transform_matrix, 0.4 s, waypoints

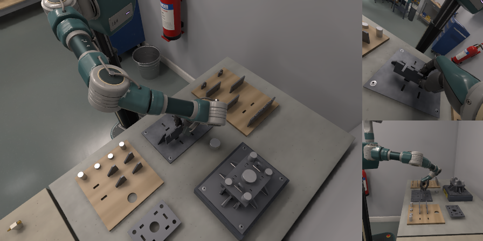R 490 -154 917, -11 -9 -99, -96 26 9, 0, tips 15 39 124, 23 53 125, 7 53 125, -10 42 56, -22 42 51. Base. Camera 730 -512 1641, -30 44 -84, 85 53 -2
matrix: -0.251 -0.961 -0.112 0.490 -0.961 0.262 -0.088 -0.154 0.114 0.085 -0.990 0.917; gripper: 0.000; thumb: 0.015 0.039 0.124; index: 0.023 0.053 0.125; middle: 0.007 0.053 0.125; ring: -0.010 0.042 0.056; little: -0.022 0.042 0.051
base: 0.000 0.000 0.000

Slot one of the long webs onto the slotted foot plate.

matrix: -0.250 -0.961 -0.114 0.492 -0.963 0.260 -0.078 -0.154 0.105 0.091 -0.990 0.915; thumb: 0.018 0.065 0.111; index: 0.021 0.041 0.119; middle: 0.005 0.039 0.118; ring: -0.010 0.041 0.056; little: -0.022 0.042 0.050
